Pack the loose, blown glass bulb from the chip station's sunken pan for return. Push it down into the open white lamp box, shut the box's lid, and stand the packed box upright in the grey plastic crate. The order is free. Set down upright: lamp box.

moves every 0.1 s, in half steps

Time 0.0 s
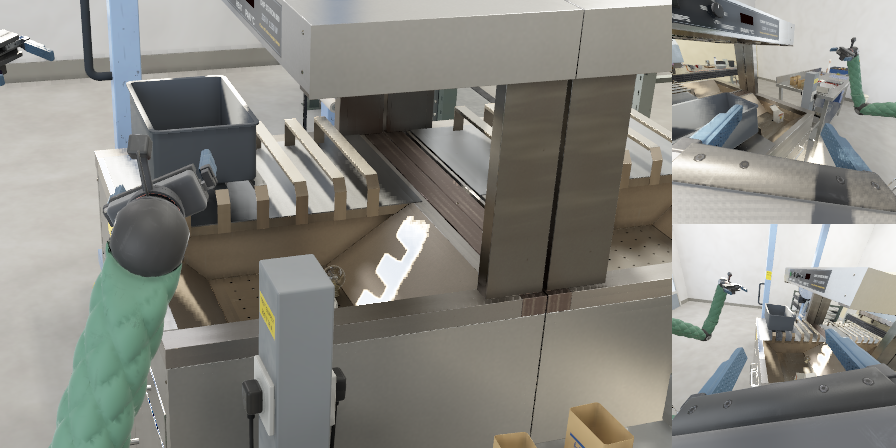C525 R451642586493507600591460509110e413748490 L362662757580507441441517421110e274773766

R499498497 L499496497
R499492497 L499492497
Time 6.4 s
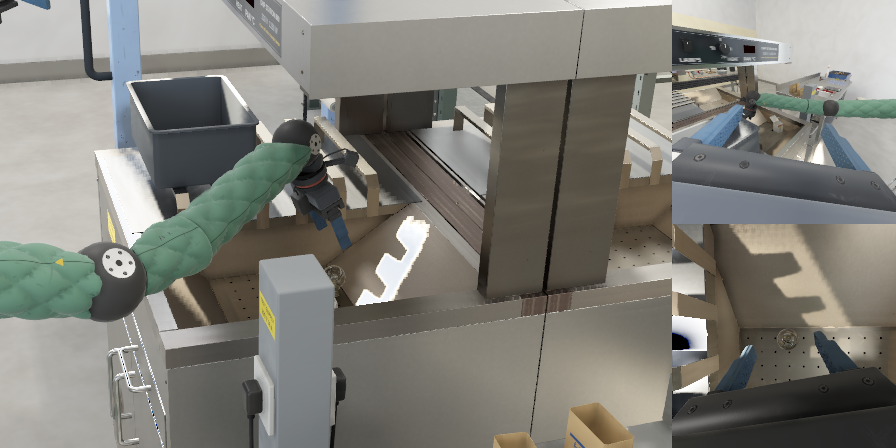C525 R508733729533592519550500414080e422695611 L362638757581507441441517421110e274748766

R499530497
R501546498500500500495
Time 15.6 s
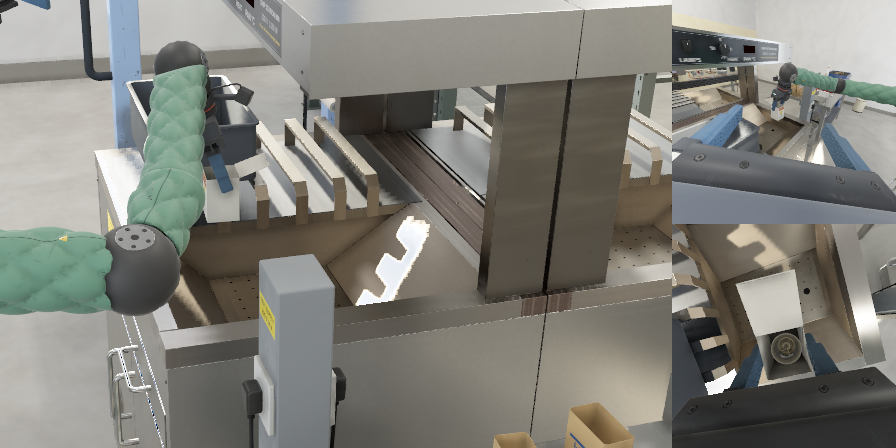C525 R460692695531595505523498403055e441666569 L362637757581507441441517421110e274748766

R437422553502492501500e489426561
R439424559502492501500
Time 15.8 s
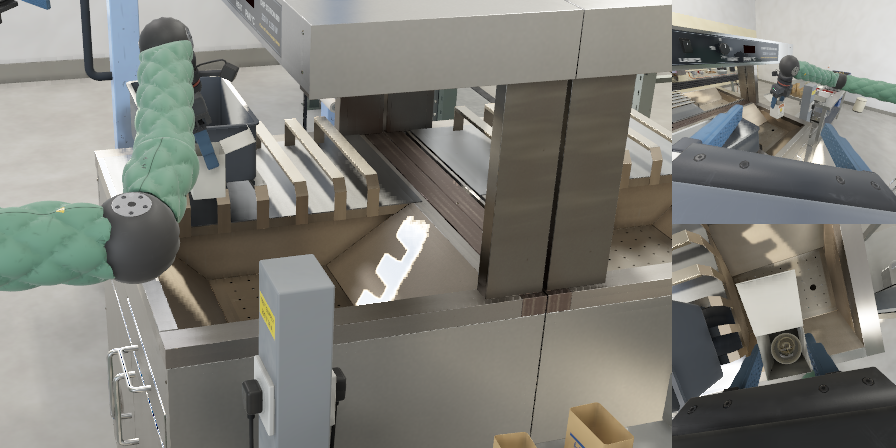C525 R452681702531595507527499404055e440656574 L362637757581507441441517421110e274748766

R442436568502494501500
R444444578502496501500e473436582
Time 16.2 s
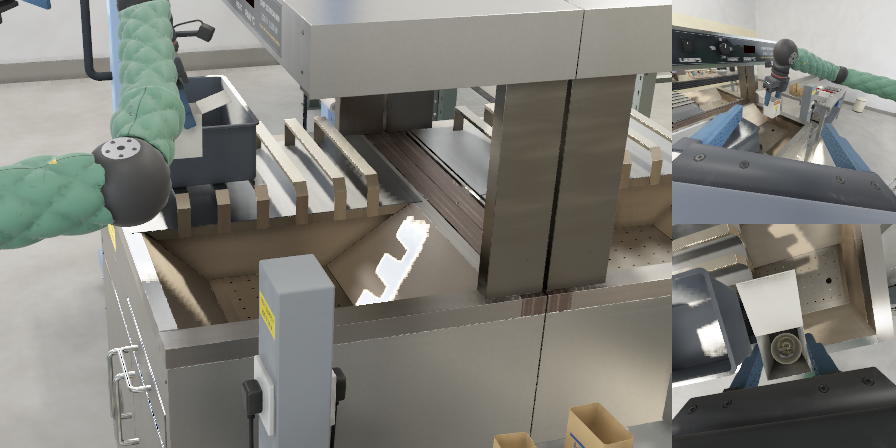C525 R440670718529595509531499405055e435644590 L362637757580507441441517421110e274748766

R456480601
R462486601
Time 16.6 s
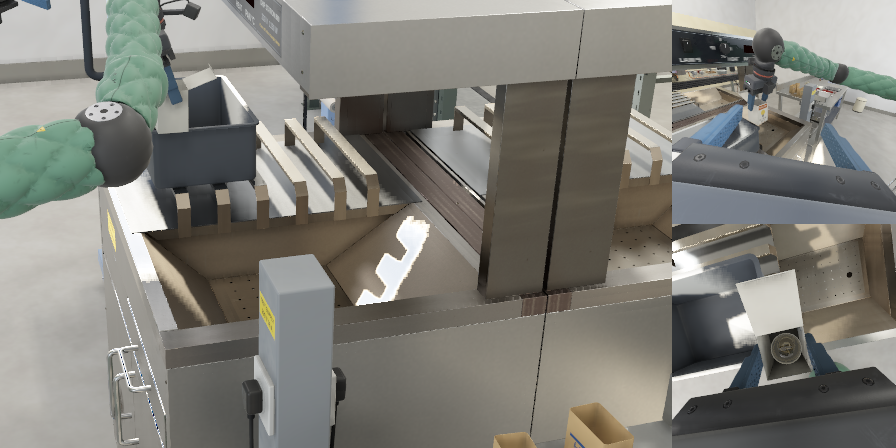C525 R432668740529595509531499405055e425640611 L362638757580507441441517421110e274748766

R466490592
R471490577
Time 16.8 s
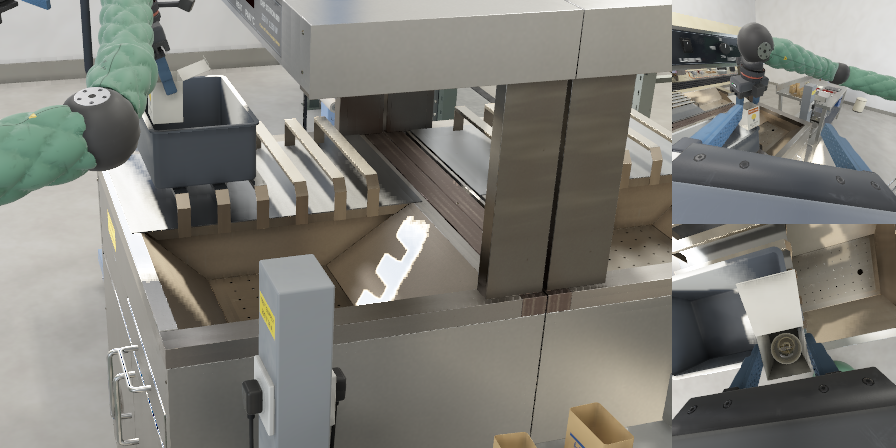C525 R428667750529595509531499405055e419639621 L362638757580507441441517421110e274748766

R480492555
R487494534
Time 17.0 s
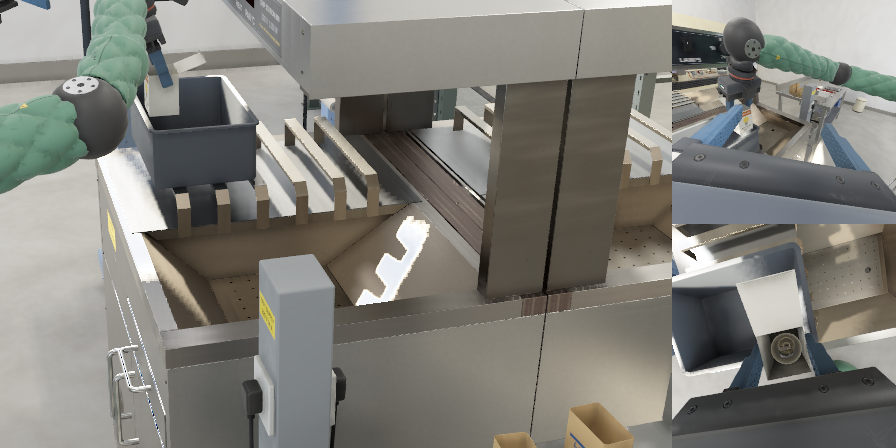C525 R426666757529595509531499405055e415638627 L362638757580507441441517421110e274748766

R494496513
R497496501
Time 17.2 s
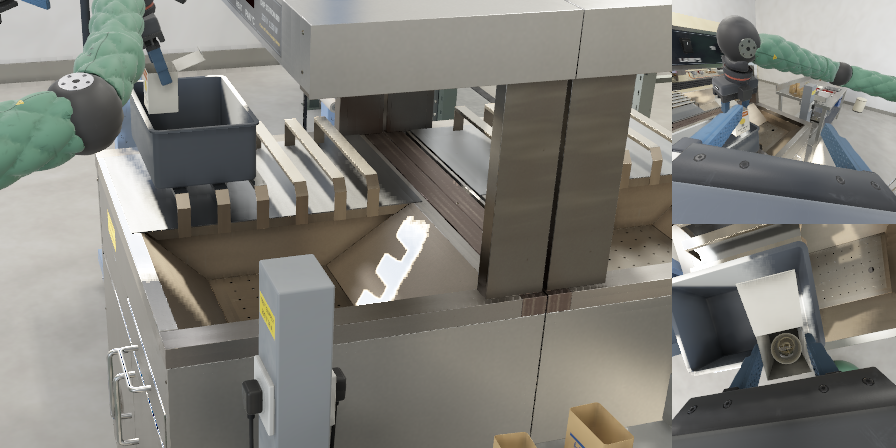C525 R425666759529595509531500405055e413638629 L362638757581507441441517421110e274748766

hold
hold
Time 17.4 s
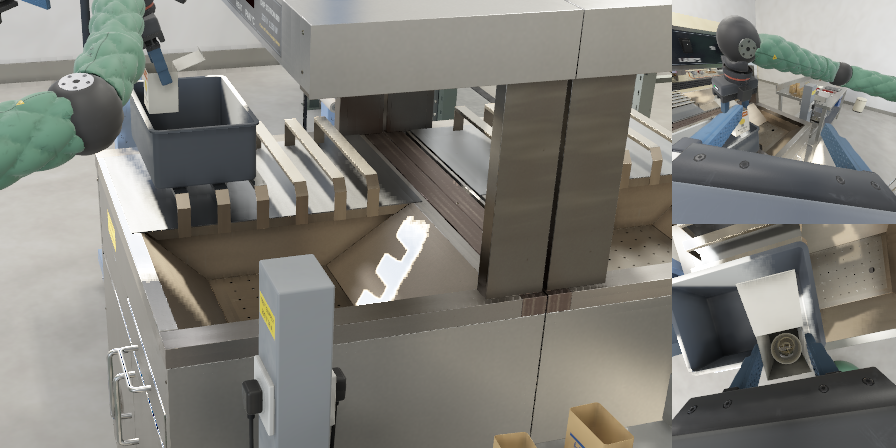C525 R425666759529595510531500405055e413638629 L362637757581507441441517421110e274748766

hold
hold
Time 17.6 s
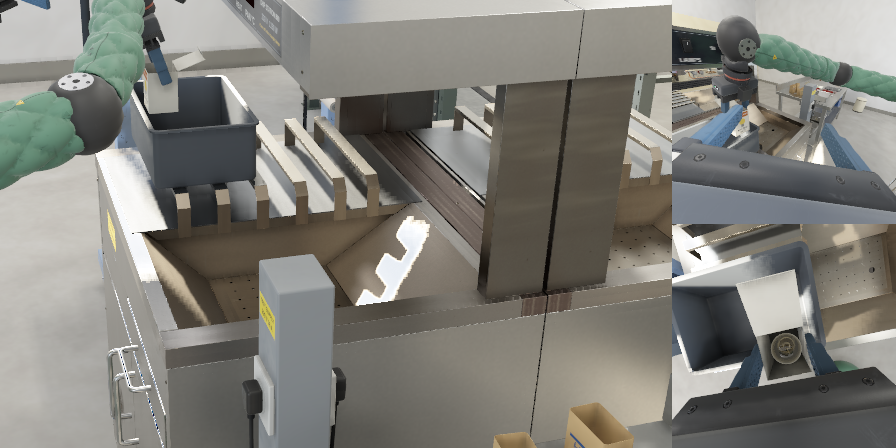C525 R425666759529595510531500405055e413638629 L362637757581507441441517421110e274748766

R497496497
hold
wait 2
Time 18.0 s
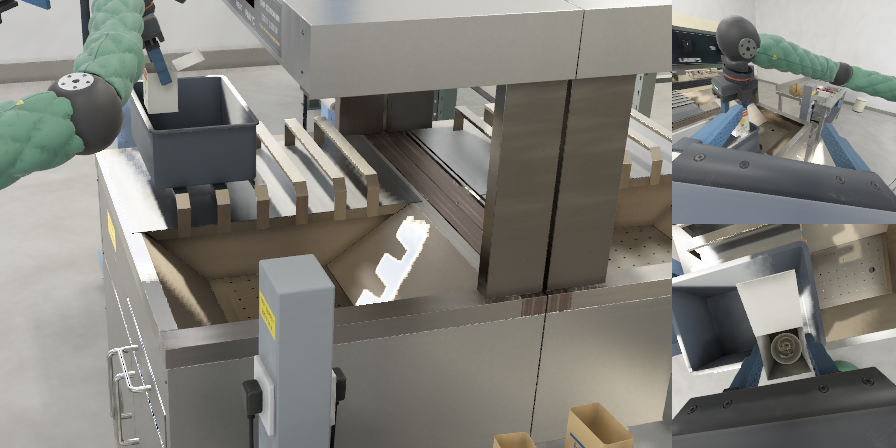C525 R425666759529595509531500405055e413637629 L362638757580507441441517421110e274748766

R509502500
R519514502
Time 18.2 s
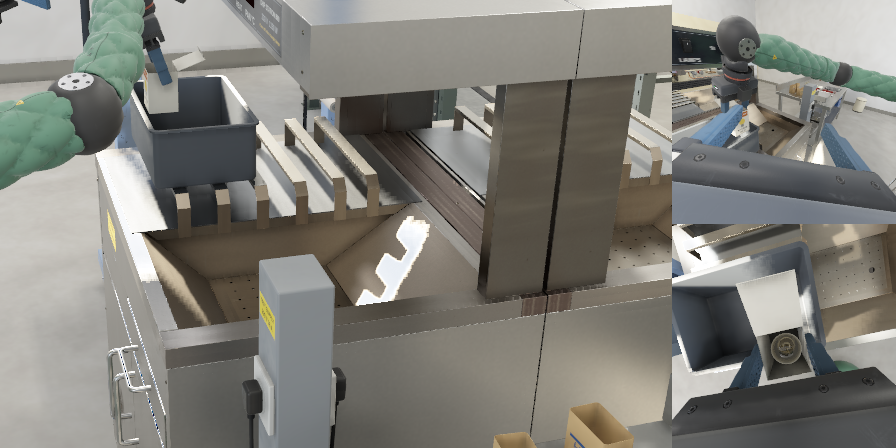C525 R425666759529595510531500405055e413638629 L362637757580507441441517421110e274748766

R519538502501500498500
R512560499
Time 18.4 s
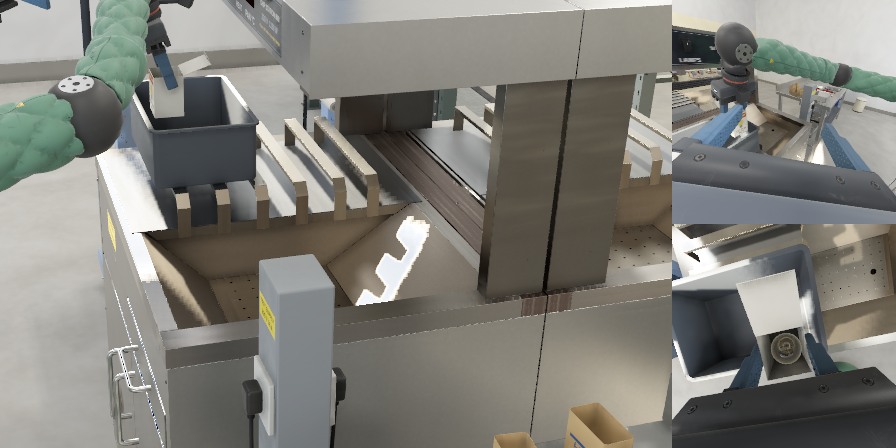C525 R428669760529595509531500405055e413639629 L362637757581507441441517421110e274748766

R502580496
R495588496
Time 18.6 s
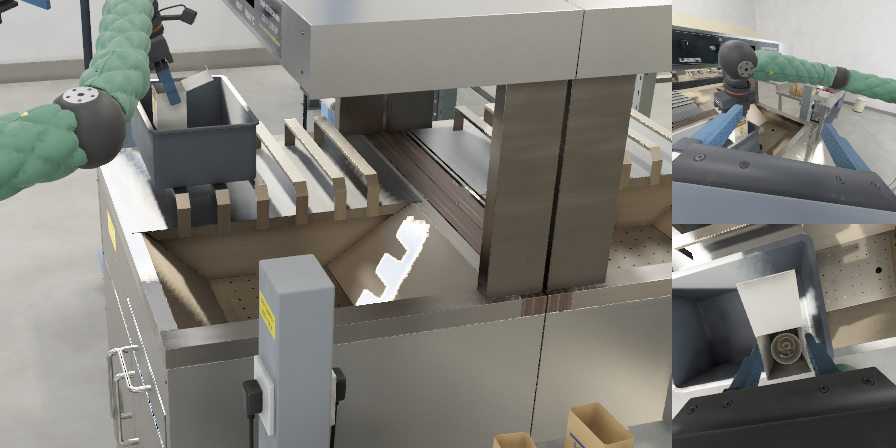C525 R429676760530595510531500405055e415644628 L362638757581507441441517421110e274748766

R491586496
R492576494
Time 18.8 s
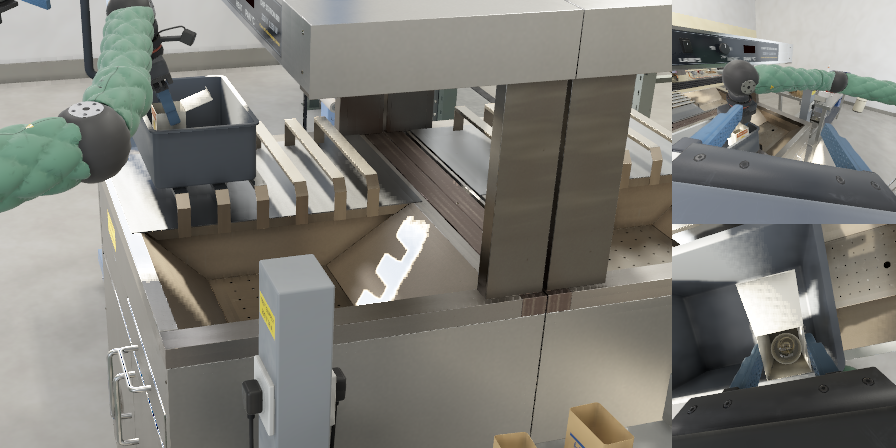C525 R428686760530595510531500405055e416649628 L362638757581507441441517421110e274748766

R493558495
R493544495
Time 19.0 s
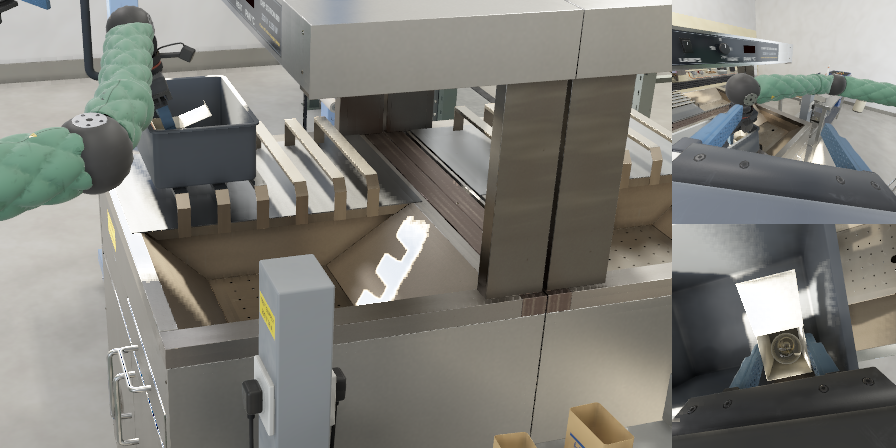C525 R428695760530595510531500405055e417653627 L362638757581507441441517421110e274748766

R495528496
R498516495
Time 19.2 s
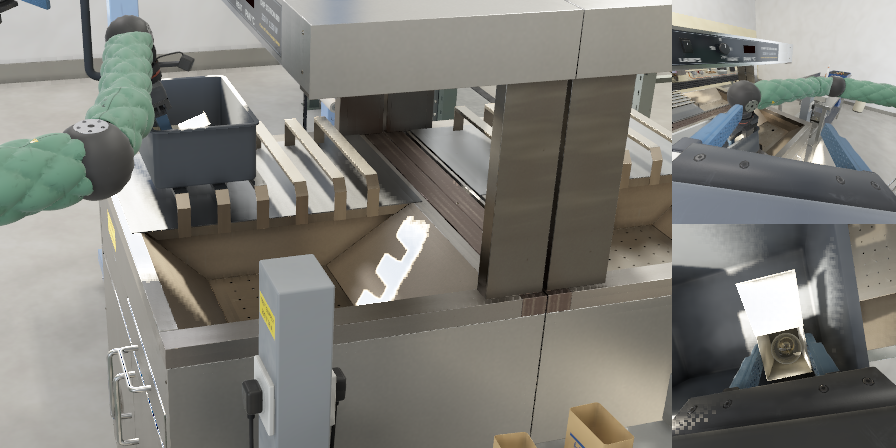C525 R427699760530595510531500405055e417655627 L362637757581507441441517421110e274748766

R499506497
R499500497
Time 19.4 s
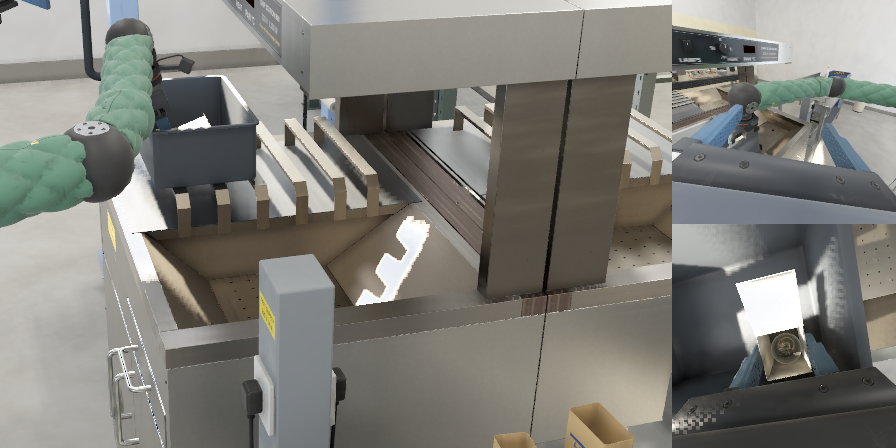C525 R427700760530595510531500405055e417655627 L362637757581507441441517421110e274748766

hold
hold
R499496497
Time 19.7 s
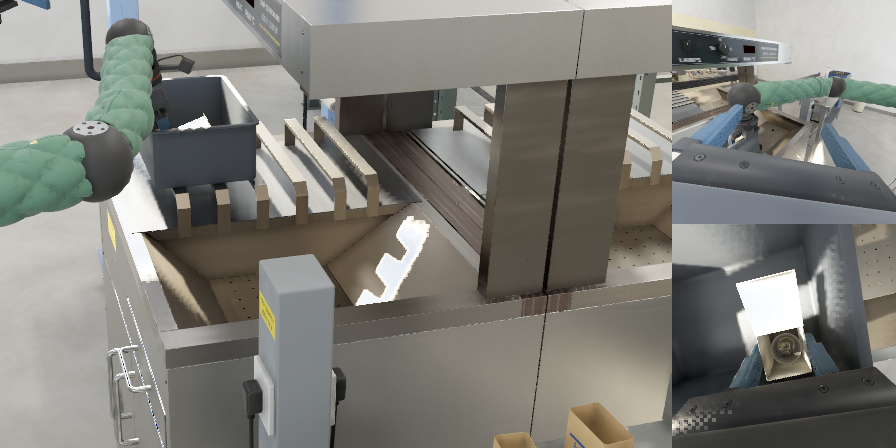C525 R427700760530595509531500405055e417655627 L362638757581507441441517421110e274748766

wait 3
R497496497500500500521
hold
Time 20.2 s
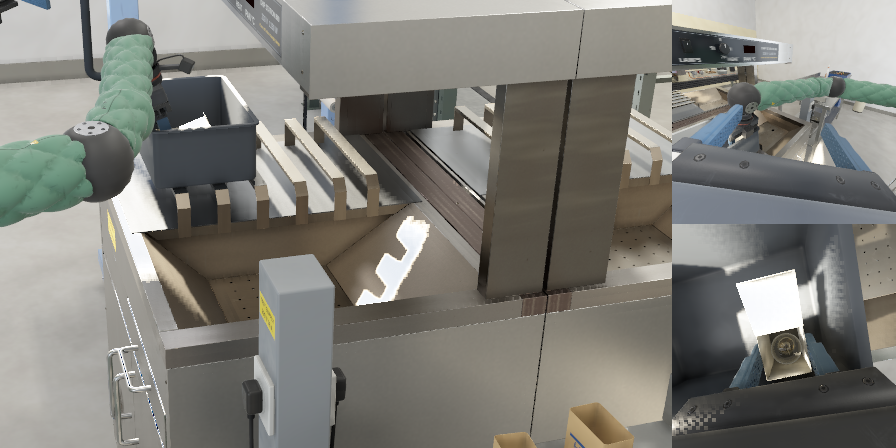C525 R427700760530595510531500405055e417655627 L362637757581507441441517421110e274748766

hold
hold
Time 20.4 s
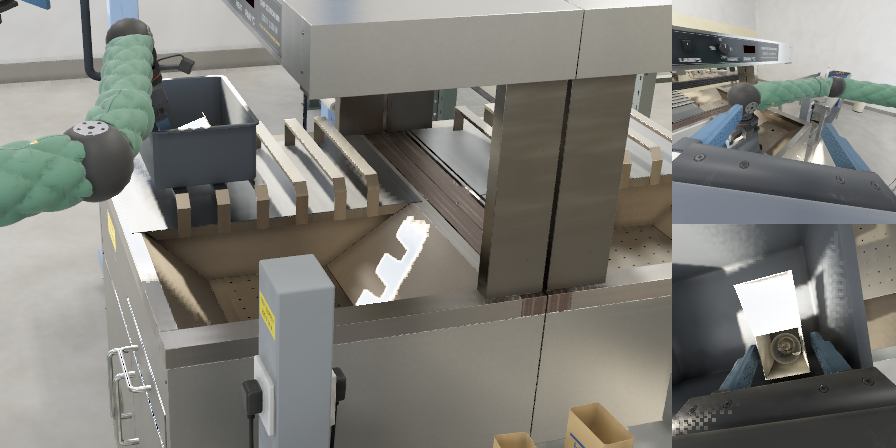C525 R427700760530595509531500405072e417655627 L362637757581507441441517421110e274748766

hold
hold
R503498497
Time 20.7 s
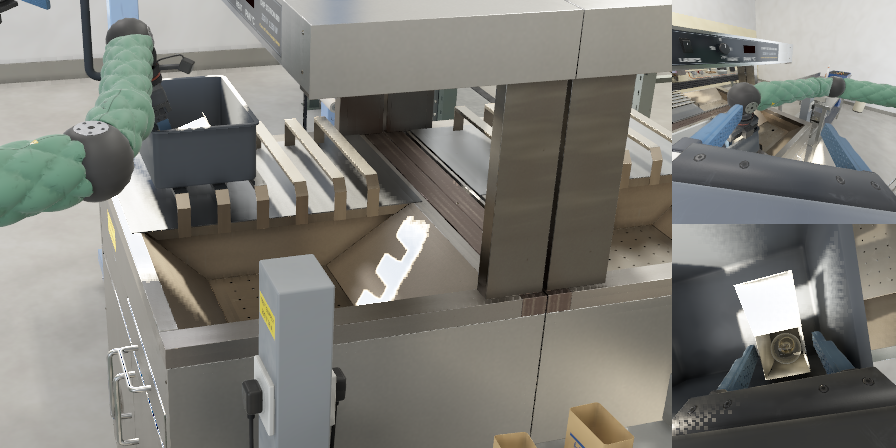C525 R427700760530595509531500405076e417655627 L362637757581507441441517421110e274748766

R513498501
R527498508501498503500
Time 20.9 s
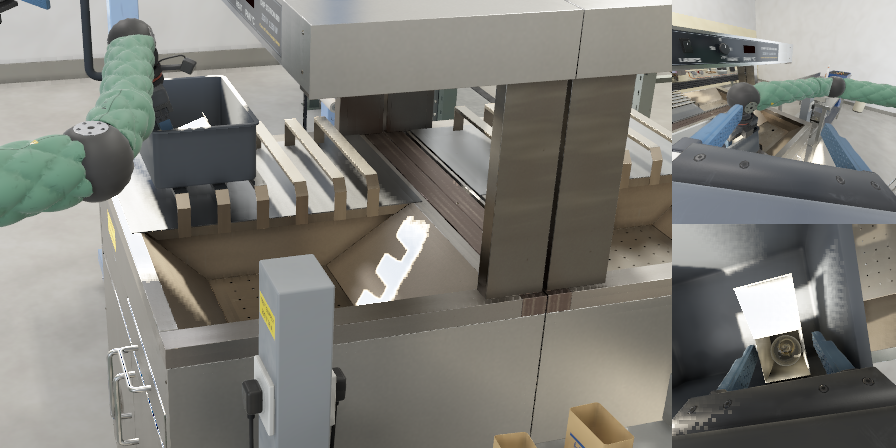C525 R429700760530595509531500405076e417655628 L362637757581507441441517421110e274748766

R543498512500498504500
R554496515
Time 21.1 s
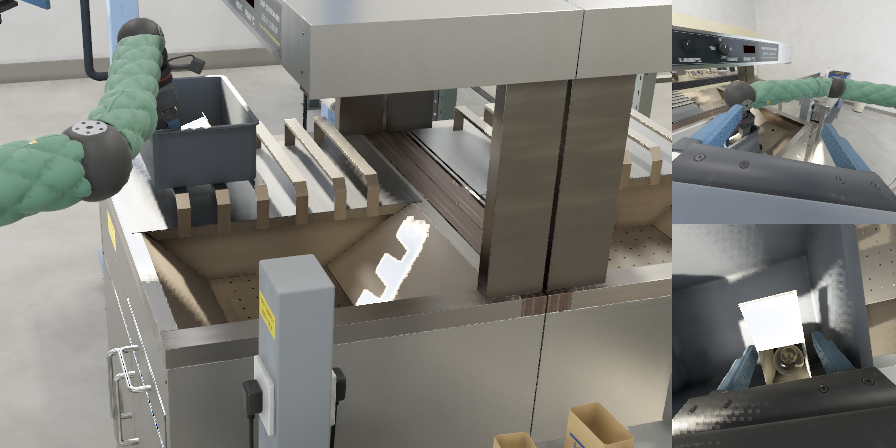C525 R433700762528595510532500405076e416655629 L362637757581507441441517421110e274748766

R564494519498500504500
R565494520498500504500
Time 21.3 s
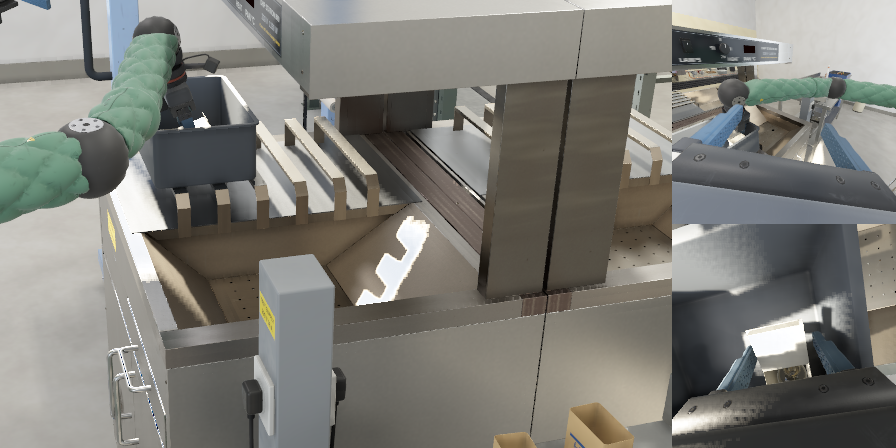C525 R438700763527596509532500405076e413655632 L362638757581507441441517421110e274748766

R562494518500500504500
R549494513501500503500
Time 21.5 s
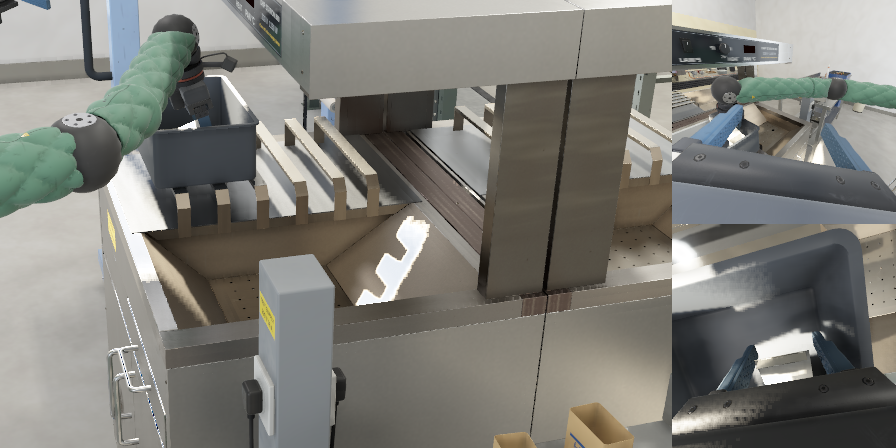C525 R446700766525597508532500405076e410655636 L362638757581507441441517421110e274748766

R536494507
R521496503500500500500
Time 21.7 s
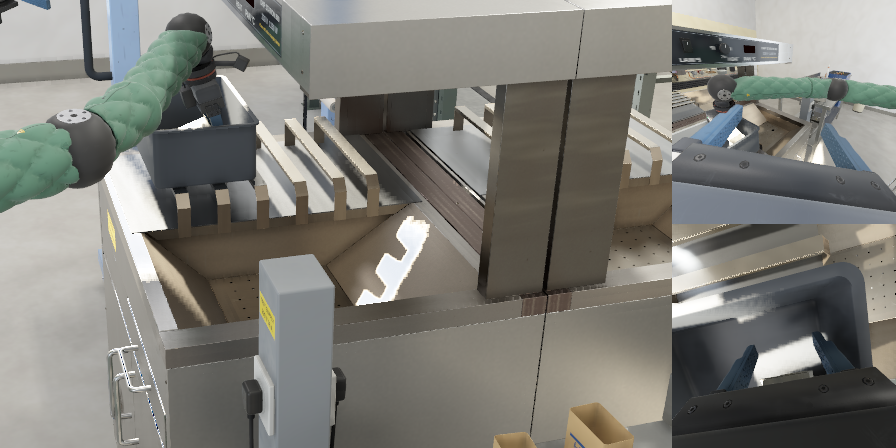C525 R450700767524597508532500405076e408654639 L362638757581507441441517421110e274748766

R507496499
hold
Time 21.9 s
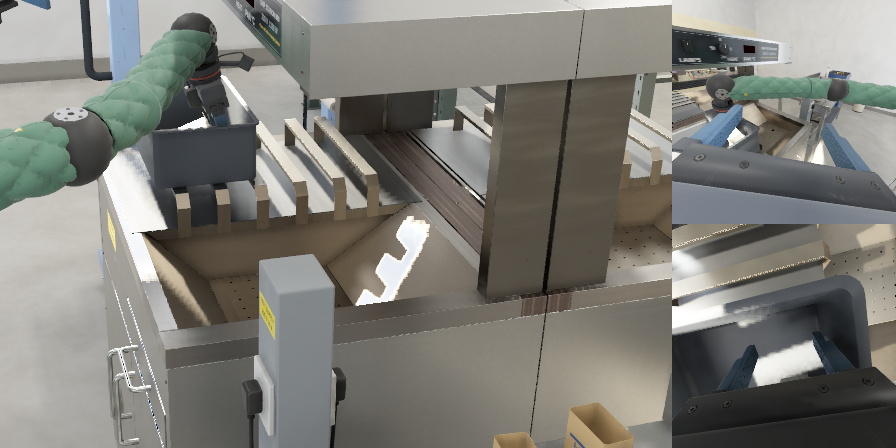C525 R452700768524597508532500405076e407654640 L362637757580507441441517421110e274748766

R498496495501500498460
R497496497501500498460
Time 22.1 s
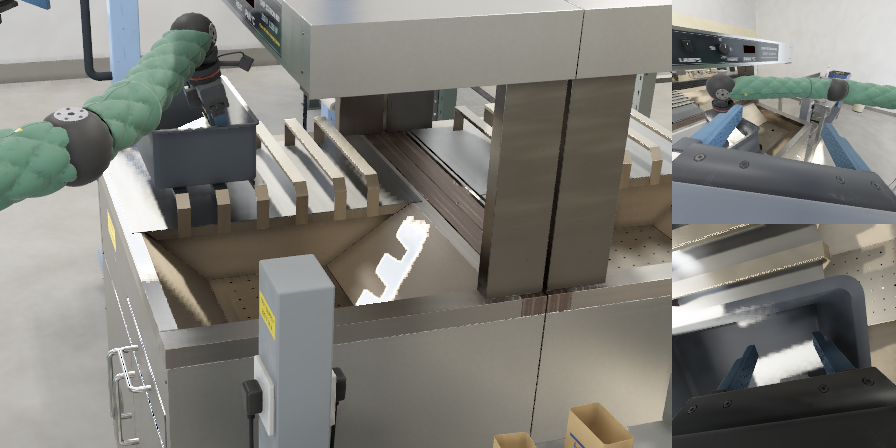C525 R452700768524597508532500405076e407654639 L362637757581507441441517421110e274748766

R497496497500500500460
R497496497500500500460
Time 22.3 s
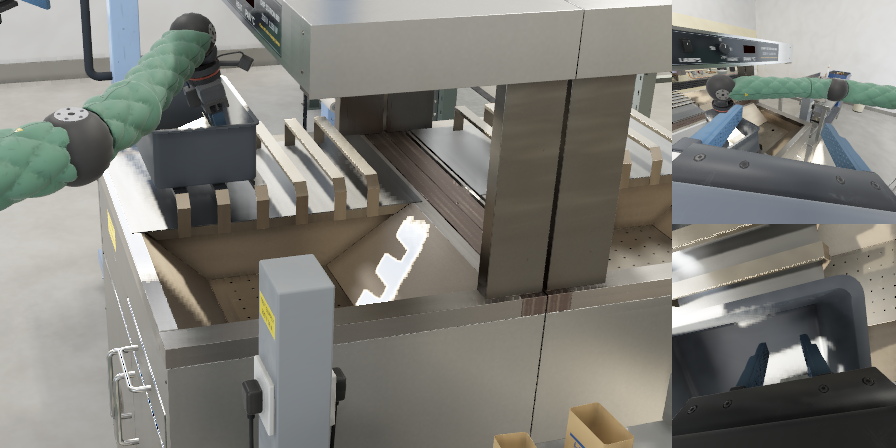C525 R452700768524597508532500405036e407654640 L362637757581507441441517421110e274748766

R497496497500500500464
hold
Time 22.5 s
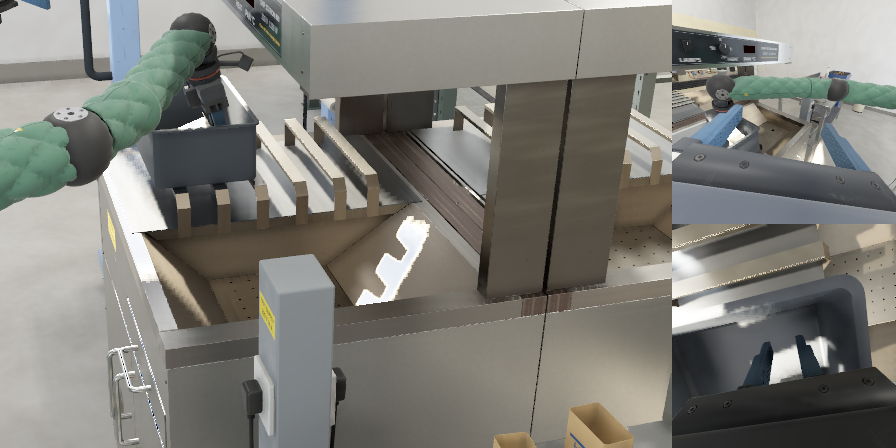C525 R452700768524597508532500405022e407654640 L362638757581507441441517421110e274748766

hold
hold
